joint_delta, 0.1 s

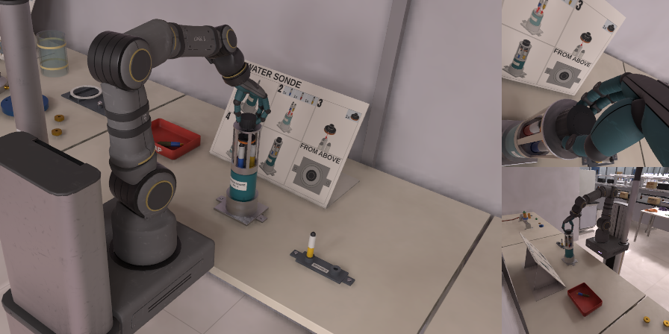R joints 8 -14 15 119 -21 53 53, 413 2 272, -9 7 -99, 80 -59 -12, 32, tips 13 18 104, 21 63 105, 5 63 105. Torso joints 589. Base. Camera -592 -670 889, 71 46 -53, 58 -81 7

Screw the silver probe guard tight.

R532590594413413689891485t504528490i498484496m500484495 B500500500
